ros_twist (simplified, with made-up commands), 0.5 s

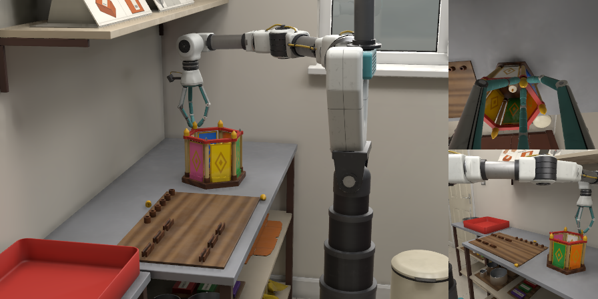R 643 -528 194, -4 -1 -100, -50 -87 3, 20, tips 0 -16 199, 14 8 200, -15 9 199. Base. Camera -195 1854 793, 28 -92 -27, -96 -29 -1

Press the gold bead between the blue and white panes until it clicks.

twist: {linear: {x: -0.001, y: 0.000, z: 0.033}, angular: {x: 0.02, y: -0.07, z: 0.00}}
gripper: {position: 0.026}
thumb: {thumb_x: 0.000, thumb_y: -0.008, thumb_z: 0.000}
index: {index_x: 0.003, index_y: 0.003, index_z: 0.000}
middle: {middle_x: -0.004, middle_y: 0.002, middle_z: 0.000}
cmd_vel: {linear: {x: 0.000, y: 0.000}, angular: {z: 0.000}}
